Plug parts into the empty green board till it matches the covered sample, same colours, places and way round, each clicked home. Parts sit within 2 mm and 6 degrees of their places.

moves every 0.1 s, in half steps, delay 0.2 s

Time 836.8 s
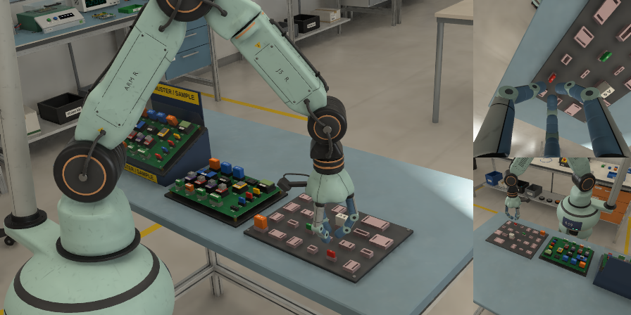C525 R535670504500600501561499579011t500483645i510506644m490506644e478542508

Rt500496503
R500502500
Ri503502501m497502501
hold
hold
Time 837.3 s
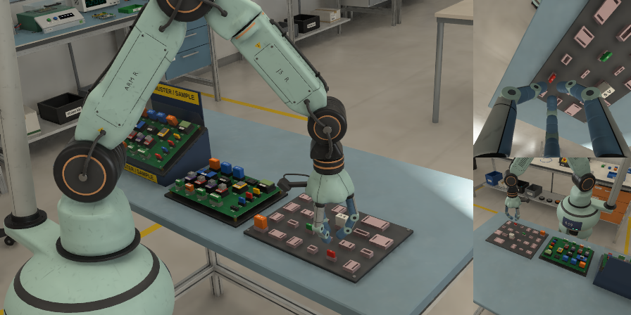C525 R535670504500600501561499579020t500482647i516509647m484509647e478542508

hold
R500500500500502500500
hold
R500502500
hold
R500500500500502500500
R500500500
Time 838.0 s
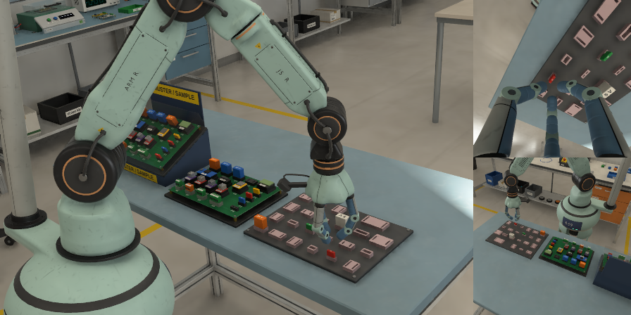C525 R535670504500600501562499579020t500482647i516509647m484509647e478542508

hold
R501502501500502500500
hold
R500500500500502500500
R500500500
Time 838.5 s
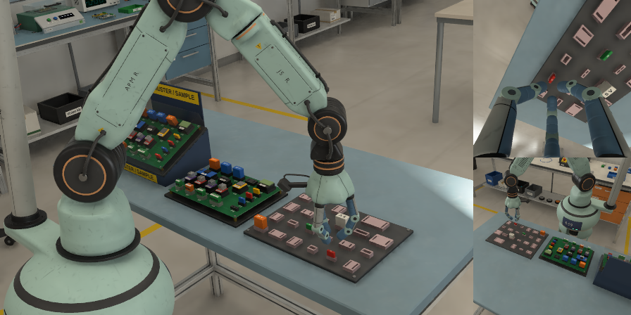C525 R536670504500600501563499578020t500482647i516509647m484509647e478542508

R500500500500502500500
hold
R500502500499502501500
hold
R500502503500502500500
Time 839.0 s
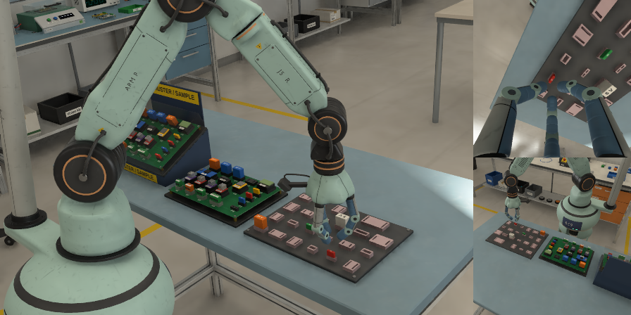C525 R536671504500600501564500576020t500482647i516509647m484509647e478543508

R500500503500504500500
R500500500
R500500500500502500500
hold
R500502500500502500500
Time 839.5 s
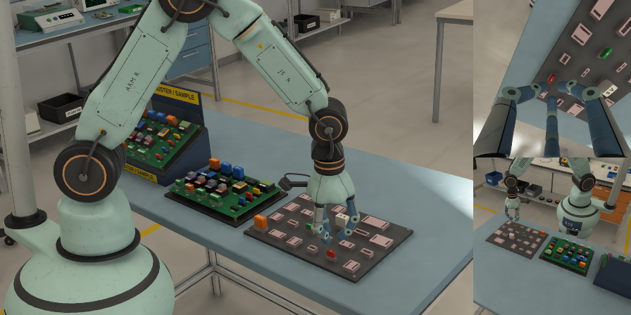C525 R536671504500600500566500575020t500482647i516509647m484509647e479543508

hold
R500500500500502500500
R500500500500502500500
R500500500500502500500
R501502501
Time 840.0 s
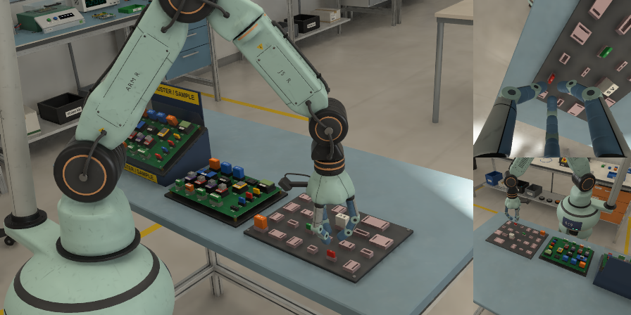C525 R536671504500600500567500574020t500482647i516509647m484509647e479543508

R501502501500502500500
hold
hold
hold
R500500500500502500500
hold
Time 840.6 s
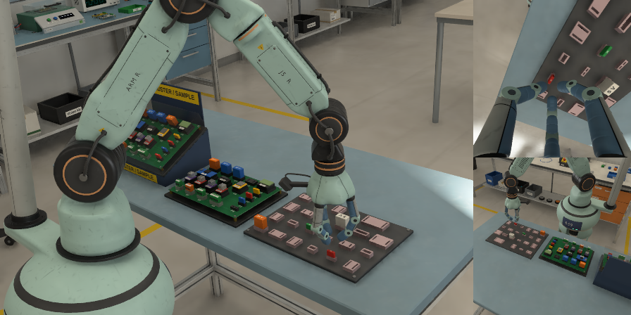C525 R536671504500600500568500573020t500482647i516509647m484509647e479543508

hold
hold
R500504500
R500514500
R500524500
R500534500
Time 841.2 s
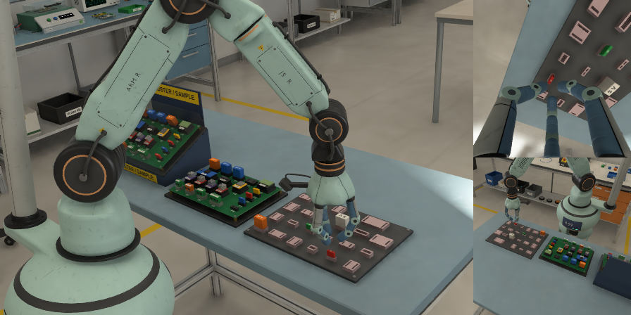C525 R536673504500600500569500572020t500482647i516509647m484509647e480544508

R499540501
R500534500
R500520500
R500508500
R500502500
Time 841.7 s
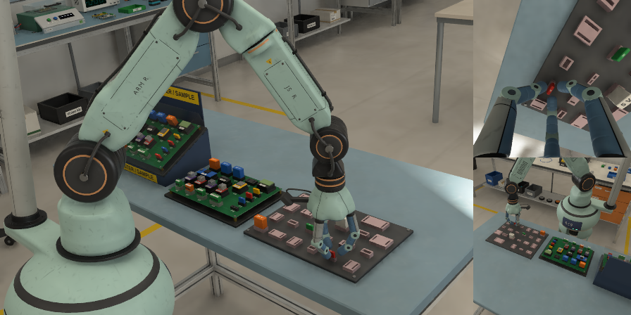C525 R536681504499600500569500572020t500482647i516509647m484509647e485548509

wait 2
Rt500505500i495497500m505498500
hold
Rt500505500i495497500m505497500
Rt500505500i495497500m505497500
Rt500505500i495497500m505497500
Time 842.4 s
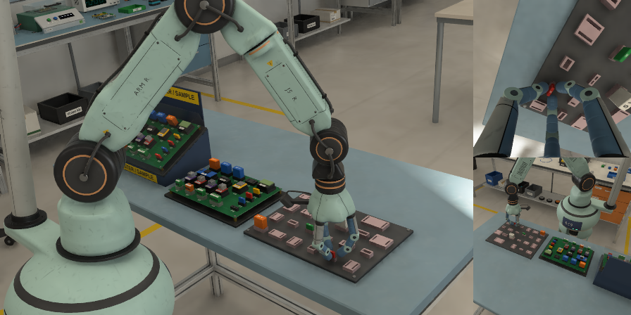C525 R536681504500600500569500572012t500486647i512507647m488507647e485548509

Rt500504498i495497497m505497497
Rt500512492i485491489m515490489
Rt500520487i477486481m524485481
Rt500522486i478485482m522485482
R500498500t500516491i484489488m516489488
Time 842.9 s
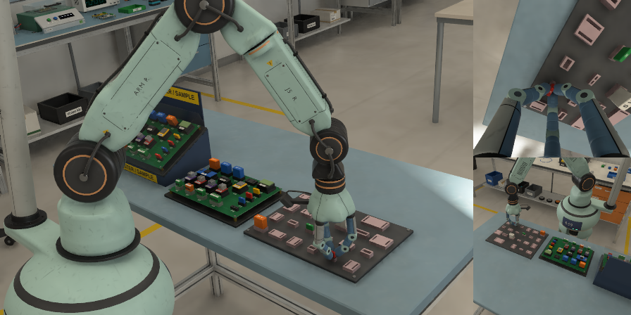C525 R536681504500600500569500572002t500489646i506505645m494505645e485548509

R500496500t500515492i485490489m515489489
R500496500
R500496500
hold
hold
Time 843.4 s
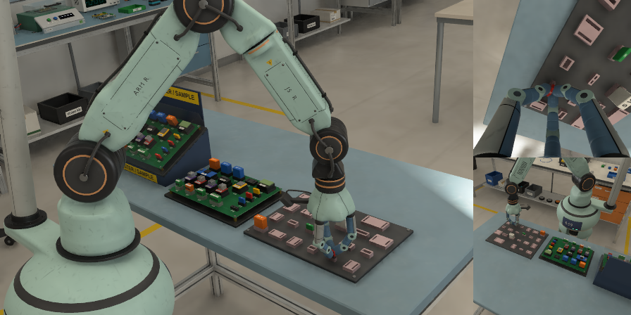C525 R536681504500600500569500572001t500489646i505505645m494505645e485548509

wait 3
R500492500
R499482501
R492468509
R481458520499500501500
R463458539
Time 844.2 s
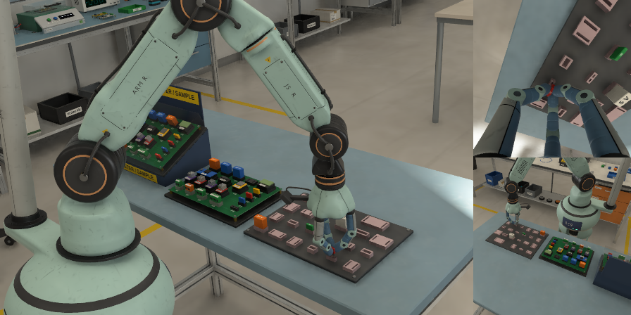C525 R536678505500600500569500572001t500489646i505505645m494505645e482545509

R445468558
R430482574499500501500
R421494585t500517490i483488486m517488486
R415500588500500503500t500519488i480487484m520487484
R414500589500500503500t500521487i478485482m522485482
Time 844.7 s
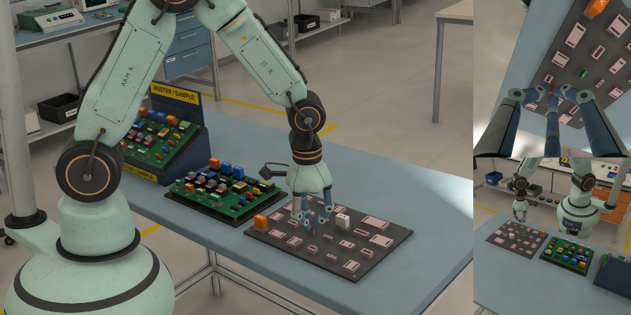C525 R522669519499600499569501572001t500489646i505505644m494505645e468537516

R415500591
R415502591500500503500
R417502586
R419504583500498503500
R433514572
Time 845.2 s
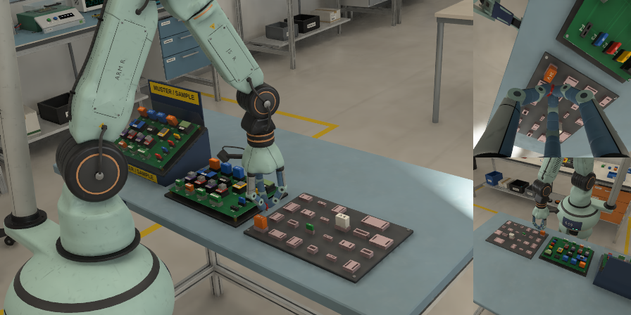C525 R499669543498600497569503572001t500489646i505505644m495505644e456534524

R451524553500500503500
R471526531
R485522516t500518490i481487485m519487485
Rt500516491i483488487m517488487
Rt500514492i485490489m515489489
